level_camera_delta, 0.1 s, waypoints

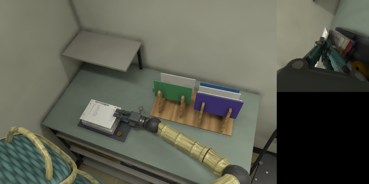R -245 1127 672, -93 0 38, 0 100 0, 3. Base. Camera 1213, -9 80 59, 99 11 0

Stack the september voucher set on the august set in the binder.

R499508499498500496497 B500500500
